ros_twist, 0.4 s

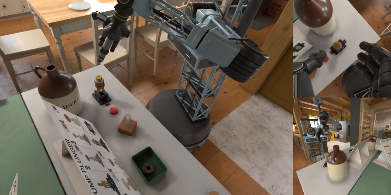R 606 95 293, 39 -18 -90, -43 -90 0, 79, tips 0 -52 176, 30 51 178, 0 50 178, -30 51 178. Camera 710 849 767, -29 -63 -72, -94 34 7

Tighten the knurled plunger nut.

finished: true
